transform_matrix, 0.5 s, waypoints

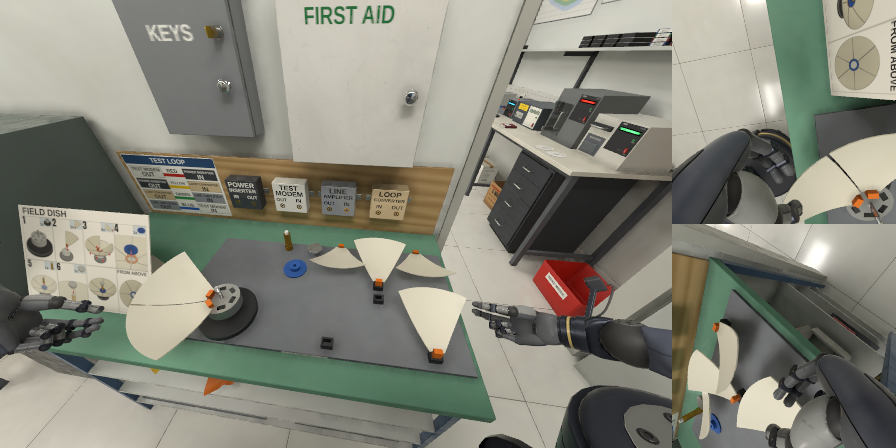R 321 -454 977, 63 78 -6, 33 -34 -88, 26, tips 15 26 125, 23 68 126, 6 67 126, -10 40 66, -21 39 60. L 506 365 1051, 4 -86 -50, 9 -50 86, 26, tips 15 -26 125, 23 -68 126, 7 -67 125, -10 -40 66, -21 -39 60. Base. Camera 132 -26 1468, 76 -24 -61, -30 -95 0
right matrix: 0.706 0.332 0.626 0.321 -0.529 -0.340 0.777 -0.454 0.471 -0.880 -0.064 0.977; gripper: 0.026; thumb: 0.015 0.026 0.125; index: 0.023 0.068 0.126; middle: 0.006 0.067 0.126; ring: -0.010 0.040 0.066; little: -0.021 0.039 0.060
left matrix: 0.995 0.091 0.042 0.506 0.082 -0.496 -0.864 0.365 -0.058 0.863 -0.501 1.051; gripper: 0.026; thumb: 0.015 -0.026 0.125; index: 0.023 -0.068 0.126; middle: 0.007 -0.067 0.125; ring: -0.010 -0.040 0.066; little: -0.021 -0.039 0.060
base: 0.000 0.000 0.000

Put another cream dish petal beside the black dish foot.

right matrix: 0.707 0.329 0.626 0.317 -0.531 -0.337 0.777 -0.450 0.467 -0.882 -0.064 0.922; thumb: 0.015 0.027 0.125; index: 0.023 0.067 0.125; ring: -0.010 0.040 0.067
left matrix: 0.995 0.091 0.042 0.507 0.082 -0.497 -0.864 0.364 -0.058 0.863 -0.502 1.050; index: 0.023 -0.067 0.126; middle: 0.006 -0.068 0.125; ring: -0.010 -0.041 0.066; little: -0.021 -0.039 0.059
